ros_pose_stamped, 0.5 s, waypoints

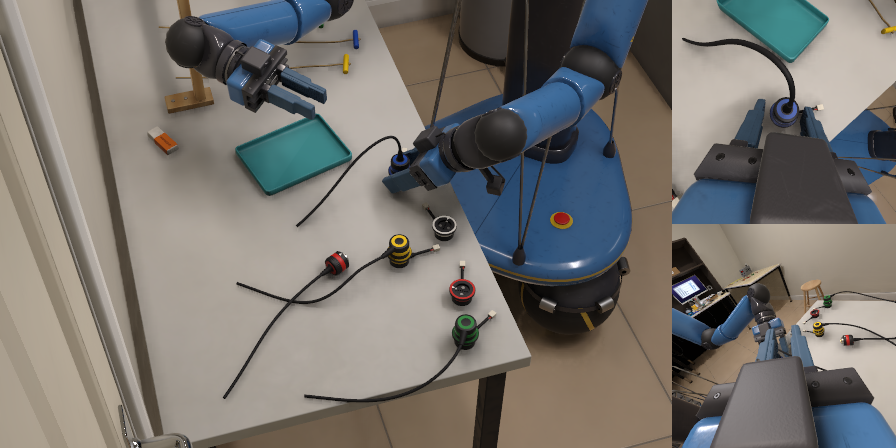R 623 -104 185, 2 99 -12, 98 -4 -19, 22. L 548 6 21, -1 -72 -69, -100 1 1, 52. Camera 1650 583 1311, -56 -36 -75, -50 87 -4
right_pose: {position: {x: 0.6228, y: -0.1042, z: 0.1852}, orientation: {x: -0.581, y: -0.470, z: -0.429, w: 0.507}}
right_gripper: {position: 0.0222}
left_pose: {position: {x: 0.5477, y: 0.0064, z: 0.0208}, orientation: {x: 0.650, y: -0.651, z: 0.275, w: 0.280}}
left_gripper: {position: 0.0520}

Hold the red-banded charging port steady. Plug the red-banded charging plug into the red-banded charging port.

right_pose: {position: {x: 0.6387, y: -0.0944, z: 0.1794}, orientation: {x: -0.643, y: -0.418, z: -0.413, w: 0.491}}
right_gripper: {position: 0.0221}
left_pose: {position: {x: 0.5484, y: 0.0252, z: 0.0385}, orientation: {x: 0.651, y: -0.650, z: 0.275, w: 0.279}}
